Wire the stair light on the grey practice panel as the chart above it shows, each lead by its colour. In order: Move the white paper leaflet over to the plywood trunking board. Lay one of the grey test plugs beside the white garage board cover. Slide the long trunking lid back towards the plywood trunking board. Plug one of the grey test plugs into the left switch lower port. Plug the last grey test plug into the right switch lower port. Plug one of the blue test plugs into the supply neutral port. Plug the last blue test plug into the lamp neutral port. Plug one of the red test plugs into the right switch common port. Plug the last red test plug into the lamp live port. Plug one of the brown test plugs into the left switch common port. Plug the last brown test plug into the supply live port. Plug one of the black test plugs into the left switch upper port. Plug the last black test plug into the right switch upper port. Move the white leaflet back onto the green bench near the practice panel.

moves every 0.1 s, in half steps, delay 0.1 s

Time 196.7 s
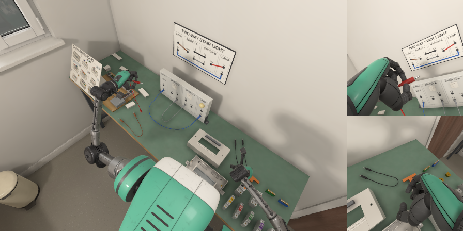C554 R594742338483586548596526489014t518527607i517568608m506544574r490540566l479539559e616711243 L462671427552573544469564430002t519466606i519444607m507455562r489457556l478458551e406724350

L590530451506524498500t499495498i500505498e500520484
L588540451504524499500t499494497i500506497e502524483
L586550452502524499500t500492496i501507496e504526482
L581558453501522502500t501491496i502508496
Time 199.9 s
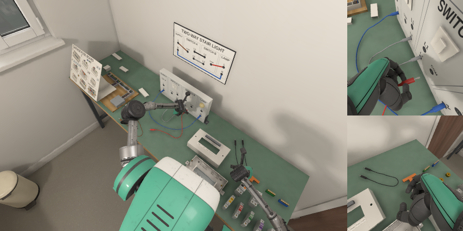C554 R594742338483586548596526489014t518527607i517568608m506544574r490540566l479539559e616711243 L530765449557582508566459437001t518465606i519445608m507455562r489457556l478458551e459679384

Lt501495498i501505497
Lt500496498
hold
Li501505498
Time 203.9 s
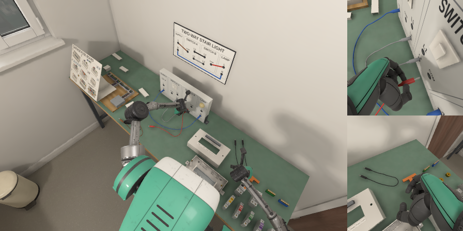C554 R594742338483586548596526489014t518527607i517568608m506544574r490540566l479539559e616711243 L531766451558581509568458440002t518466607i519444608m507455562r489457556l478458551e460679384

hold
hold
hold
hold
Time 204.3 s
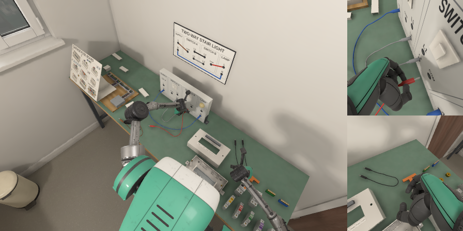C554 R594742338483586548596526489014t518527607i517568608m506544574r490540566l479539559e616711243 L531766451558581509568458440002t518466607i519444608m507455562r489457556l478458551e460679384

hold
hold
hold
hold
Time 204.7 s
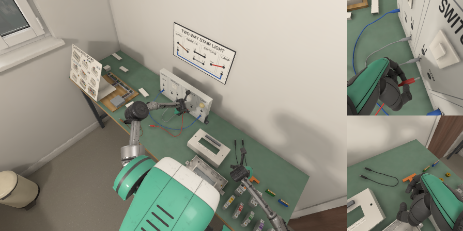C554 R594742338483586548596526489014t518527607i517568608m506544574r490540566l479539559e616711243 L531766451558581509568458440002t518466607i519444608m507455562r489457556l478458551e460679384

hold
hold
hold
hold
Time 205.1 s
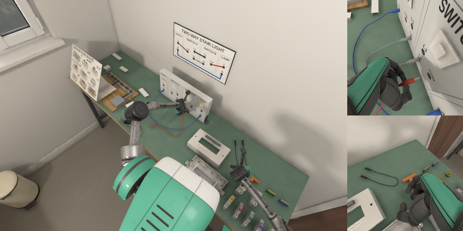C554 R594742338483586548596526489014t518527607i517568608m506544574r490540566l479539559e616711243 L531766451558581509568458440002t518466607i519444608m507455562r489457556l478458551e460679384

Lt501495497
hold
hold
hold
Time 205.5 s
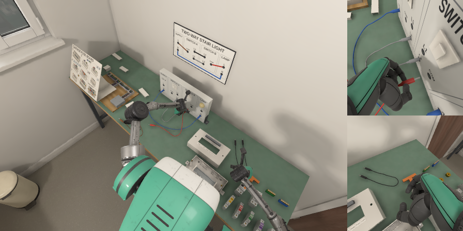C554 R594742338483586548596526489014t518527607i517568608m506544574r490540566l479539559e616711243 L531766451558581509568458440002t518466606i519444608m507455562r489457556l478458551e460679384

hold
hold
hold
hold
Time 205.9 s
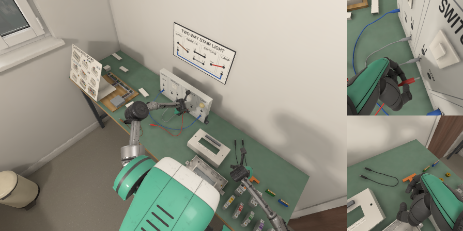C554 R594742338483586548596526489014t518527607i517568608m506544574r490540566l479539559e616711243 L531766451558581509568458440001t518466606i519444608m507455562r489457556l478458551e460679384

hold
hold
hold
hold
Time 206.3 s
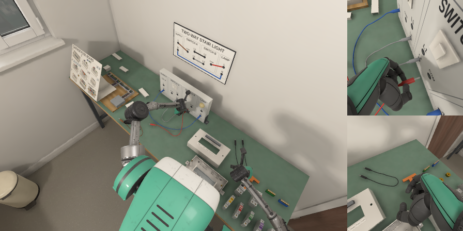C554 R594742338483586548596526489014t518527607i517568608m506544574r490540566l479539559e616711243 L531766451558581509568458440001t518466606i519444608m507455562r489457556l478458551e460679384

hold
hold
hold
hold
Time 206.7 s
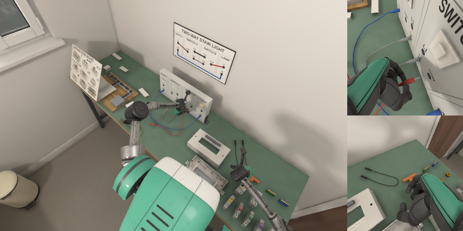C554 R594742338483586548596526489014t518527607i517568608m506544574r490540566l479539559e616711243 L531766451558581509568458440001t518466606i519444608m507455562r489457556l478458551e460679384

hold
hold
hold
hold
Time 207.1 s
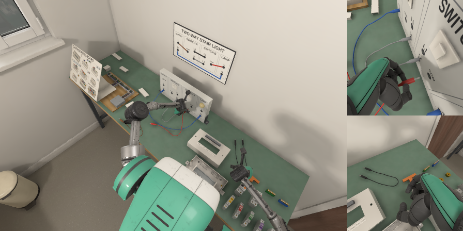C554 R594742338483586548596526489014t518527607i517568608m506544574r490540566l479539559e616711243 L531766451558581509568458440001t518466606i519444608m507455562r489457556l478458551e460679384

hold
hold
hold
hold
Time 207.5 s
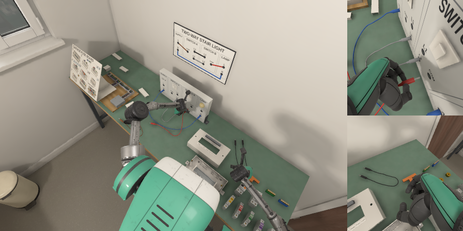C554 R594742338483586548596526489014t518527607i517568608m506544574r490540566l479539559e616711243 L531766451558581509568458440001t518466606i519444608m507455562r489457556l478458551e460679384

hold
hold
hold
hold
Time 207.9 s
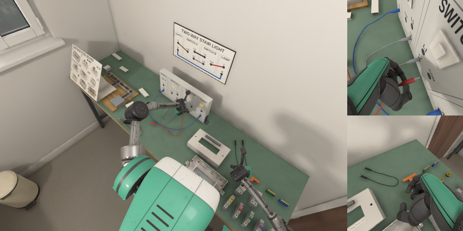C554 R594742338483586548596526489014t518527607i517568608m506544574r490540566l479539559e616711243 L531766451558581509568458440001t518466606i519444608m507455562r489457556l478458551e460679384

hold
hold
hold
hold
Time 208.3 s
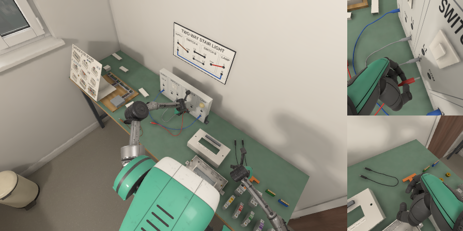C554 R594742338483586548596526489014t518527607i517568608m506544574r490540566l479539559e616711243 L531766451558581509568458440001t518466606i519444608m507455562r489457556l478458551e460679384

hold
hold
hold
hold
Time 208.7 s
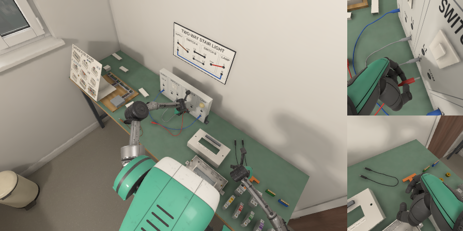C554 R594742338483586548596526489014t518527607i517568608m506544574r490540566l479539559e616711243 L531766451558581509568458440001t518466606i519444608m507455562r489457556l478458551e460679384

hold
hold
hold
hold
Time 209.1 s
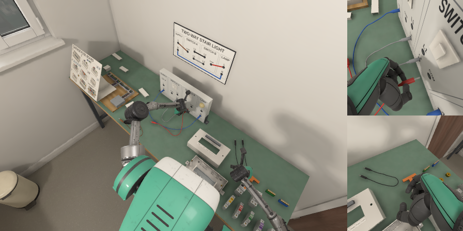C554 R594742338483586548596526489014t518527607i517568608m506544574r490540566l479539559e616711243 L531766451558581509568458440001t518466606i519444608m507455562r489457556l478458551e460679384

hold
hold
hold
hold
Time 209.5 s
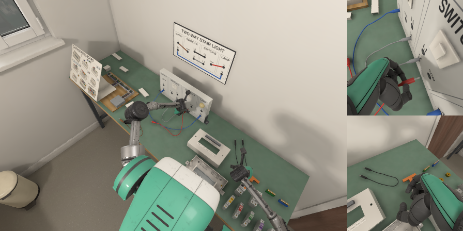C554 R594742338483586548596526489014t518527607i517568608m506544574r490540566l479539559e616711243 L531766451558581509568458440001t518466606i519444608m507455562r489457556l478458551e460679384

hold
hold
hold
hold
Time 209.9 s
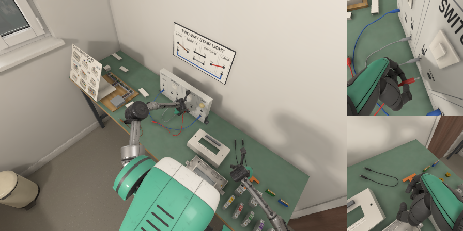C554 R594742338483586548596526489014t518527607i517568608m506544574r490540566l479539559e616711243 L531766451558581509568458440001t518466606i519444608m507455562r489457556l478458551e460679384

hold
hold
hold
hold
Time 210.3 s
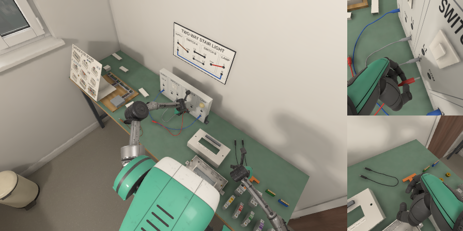C554 R594742338483586548596526489014t518527607i517568608m506544574r490540566l479539559e616711243 L531766451558581509568458440001t518466606i519444608m507455562r489457556l478458551e460679384

hold
hold
hold
hold
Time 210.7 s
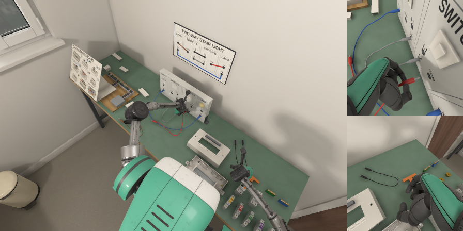C554 R594742338483586548596526489014t518527607i517568608m506544574r490540566l479539559e616711243 L531766451558581509568458440001t518466606i519444608m507455562r489457556l478458551e460679384

hold
hold
hold
hold
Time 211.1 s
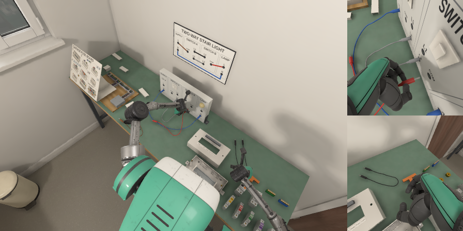C554 R594742338483586548596526489014t518527607i517568608m506544574r490540566l479539559e616711243 L531766451558581509568458440001t518466606i519444608m507455562r489457556l478458551e460679384

hold
hold
hold
hold
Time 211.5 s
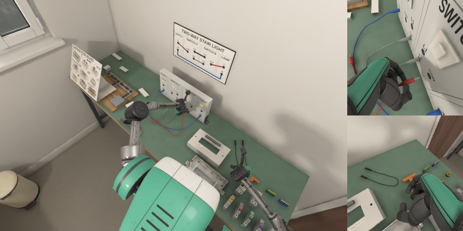C554 R594742338483586548596526489014t518527607i517568608m506544574r490540566l479539559e616711243 L531766451558581509568458440001t518466606i519444608m507455562r489457556l478458551e460679384

hold
L498498501
L494498502 B500500498
L488500501 B500500496
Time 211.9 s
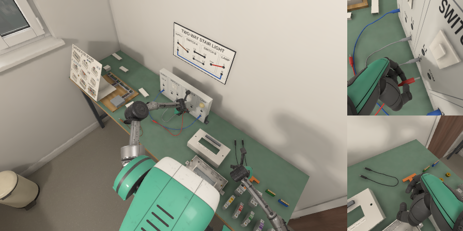C554 R594742338483586549596526489014t518527607i517568608m506544574r490540566l479539559e616711243 L531766451558581509568458440001t518466606i519444608m507455562r489457556l478458551e460679384

L484500500500498500500 B501500494
L478500502500496500500 B501500492
L472498503500494500500 B501500490
L466498503500494500500t500496498i501505497 B501500488
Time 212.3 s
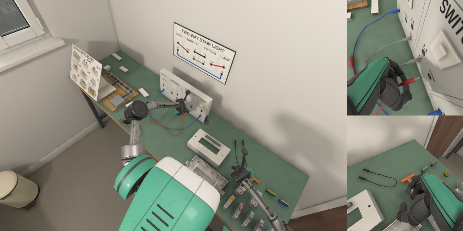C554 R596742336484586549596526487014t518527607i517568608m506544574r490540566l479539559e616711241 L531766451558581509568458440001t518466606i519444608m507455562r489457556l478458551e459679385

L461498502500494500500 B501500486
L455500504500494500500 B501500484
L452500505500494500500 B502500482
L447500504500492500500 B502500481
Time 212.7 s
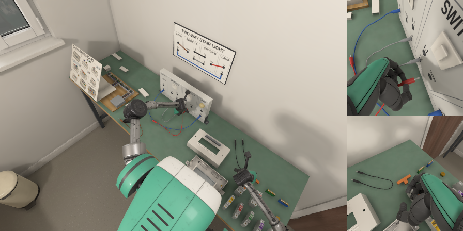C554 R599742331486586550595526482014t518527607i517568608m506544574r490540566l479539559e614711235 L530766451558581509568458439001t518466606i519444608m507455562r489457556l478458551e458679387

L445500505498492501500 B502500479
L441500506499492502500 B502500478
L439498504500490500500 B502500477
L437500505500490500500 B502500477
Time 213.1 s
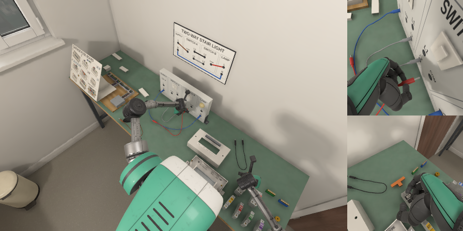C554 R604742325490586550594526476014t518527607i517568608m506544574r490540566l479539559e613711228 L530766451558581508568458440001t518466606i519444608m507455562r489457556l478458551e456679389

L435500505500490500500 B502500477
L433500506500490500500 B502500476
L433500506500490500500 B502500476
L435500505500490500500 B503500476
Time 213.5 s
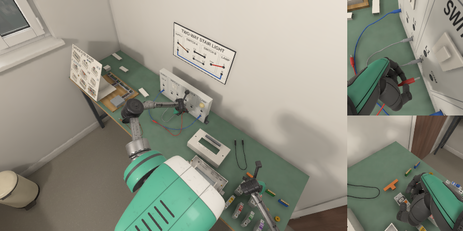C554 R608742318493586551592526469014t518527607i517568608m506544574r490540566l479539559e610711221 L530766451558581509568458440001t518466606i519444608m507455562r489457556l478458551e453683390

L437500505501490502500 B503500476
L439500504501490502500 B502500477
L441500506500490500500t500495498i501506497 B502500478
L443500503500492500500t500494497i501507496 B502500479
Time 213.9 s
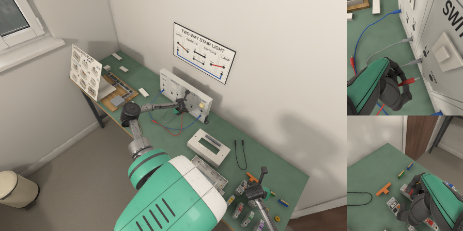C554 R612743312496586551590526464014t518527607i517568608m506544574r490540566l479539559e608711216 L530766451558581509568458440001t518466606i519444608m507455562r489457556l478458551e450690390

L445502503500492500500t501493497i502508496 B502500480
L451502503500492500500t501491496i502509495 B501499481
L455500504500492500500t501490495i502509494 B501499483
L459500503500494500500i501510494 B502500485
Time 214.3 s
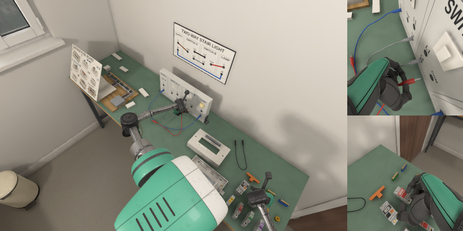C554 R615742305500586551587526458014t518527607i517568608m506544574r490540566l479539559e604711208 L530766451558581509568458440001t518466606i520445608m507455562r489457556l478458551e447711387

L463500502500494500500t501492496i501508495 B502501487
L468502505t501495498i500505497 B501500488
L474500505501496502500t501496498 B500500491
L482498501 B501500493
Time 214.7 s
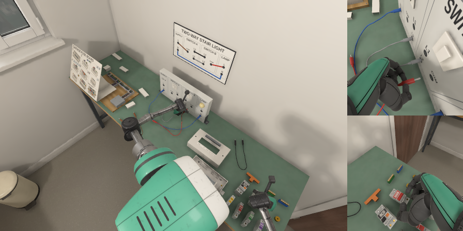C554 R616742302501586551586526455014t518527607i517568608m506544574r490540566l479539559e603711206 L530766451558581508568458440001t518466606i519445608m507455562r489457556l478458551e447716385

L487498499500498500500i501505497 B501500495
hold
L498500501
hold
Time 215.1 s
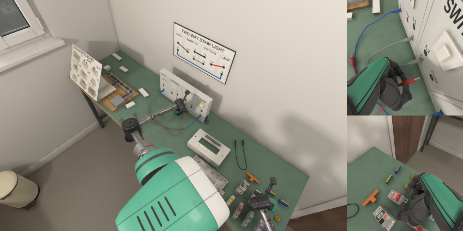C554 R617743300502586551585526454014t518527607i517568608m506544574r490540566l479539559e602711204 L530766451558581508568458440001t518466606i519444608m507455562r489457556l478458551e448718385

hold
hold
hold
L509500504494502502500
L519500507487504506500
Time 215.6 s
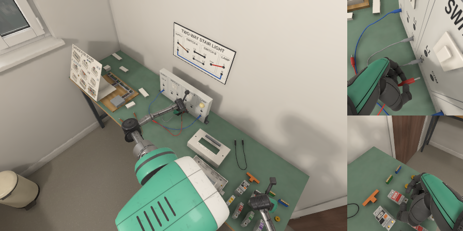C554 R617742300502586551585526454014t518527607i517568608m506544574r490540566l479539559e602711204 L530766451558581508568458440001t518466606i519444608m507455562r489457556l478458551e448717386

L523500508485506506500
L519498509487506506500
L515496508
L511496509t501495498i501506497
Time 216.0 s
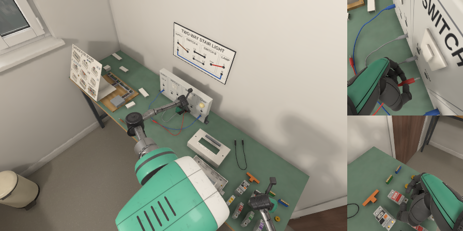C554 R617742301502586551585526454014t518527607i517568608m506544574r490540566l479539559e602711204 L534766453554584498568455442001t518466606i519444608m507455562r489457556l478458551e454708391

L508498508498500501500t501496498i501505497
L506498509
L506498507
L506500507
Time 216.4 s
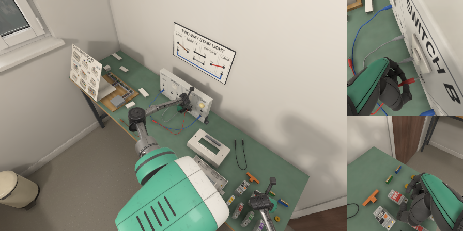C554 R616742300502586551585526454014t518527607i517568608m506544574r490540566l479539559e602711204 L536766454554584497568454442001t518466606i519445607m507455562r489457556l478458551e457703393

L506500507
L504498505
hold
Lt500495498
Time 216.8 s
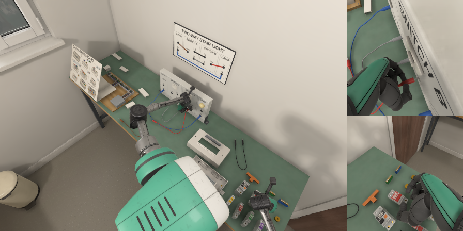C554 R617742300502586551585526454014t518527607i517568608m506544574r490540566l479539559e602711204 L537766455554584497568455442001t518466606i519444607m507455562r489457556l478458551e459699394

Lt500494498i501506497
Lt501496498i501505497
L502500501t501494498i501506497m500500501
L505500503t502490495i502510494r500501501l501500501
